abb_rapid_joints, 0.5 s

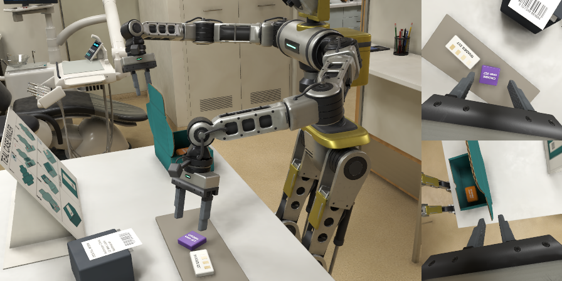R joints 92 26 -80 51 103 -95 -70, 577 -165 1070, -7 31 -95, 99 14 -2, 29. L joints 74 57 -81 66 75 -72 40, 549 468 923, 21 12 -97, 51 -86 0, 73. Torso joints 454. Base. Camera 700 1446 1502, -19 -91 -36, -97 23 -5
T_ROB_R: MoveAbsJ [92.2,25.7,-80.3,51.5,102.7,-95.0,-69.8], vmax, fine, tool0;
T_ROB_R: g_MoveTo 28.9;
T_ROB_L: MoveAbsJ [74.2,57.3,-80.5,65.6,75.0,-72.3,40.4], vmax, fine, tool0;
T_ROB_L: g_MoveTo 73.1;
Set_torso [454.3];
Set_base [0.0,0.0,0.0];

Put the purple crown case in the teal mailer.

T_ROB_L: MoveAbsJ [71.3,55.3,-83.2,62.5,74.9,-66.7,42.9], vmax, fine, tool0;
T_ROB_L: g_MoveTo 67.1;
Set_base [0.1,0.0,0.0];
